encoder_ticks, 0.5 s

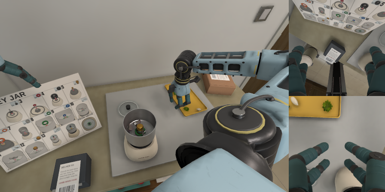R joints 68 110 -85 121 -94 74 37, 295 -485 158, -3 -4 -100, -91 41 1, 28, tips 18 -22 131, 19 22 131, -19 22 131, -19 -22 131. L joints 110 -13 -105 22 -64 102 -56, 577 0 380, 0 0 -100, 0 -100 0, 112, tips 19 66 131, 19 -66 131, -19 -66 131, -19 66 131. Torso joints 817. Base. Head -46 46. Camera 109 -61 658, 48 -50 -72, -72 -69 0
2824,3299,1076,3423,975,2895,2465,28,18,-22,131,19,22,131,-19,22,131,-19,-22,131,3305,1901,852,2294,1314,3203,1416,112,19,66,131,19,-66,131,-19,-66,131,-19,66,131,817,0,0,2048,1520,2574

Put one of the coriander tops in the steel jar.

2771,3249,954,3148,1063,2704,2236,28,18,-22,131,19,22,131,-19,22,131,-19,-22,131,3306,1905,853,2299,1315,3202,1417,112,19,66,131,19,-66,131,-19,-66,131,-19,66,131,817,0,0,2048,1520,2574
